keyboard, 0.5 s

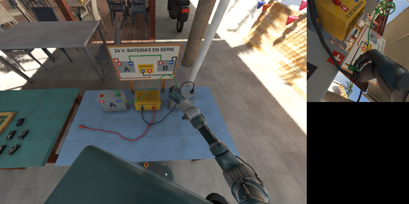R 153 541 468, 23 9 97, -97 -1 23, 9, tips 15 32 124, 24 57 125, 5 54 126, -10 42 56, -22 42 51. Base. Head 22 57. Camera 1522, 0 84 55, 100 0 0

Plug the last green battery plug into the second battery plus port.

> d4 s4 x9
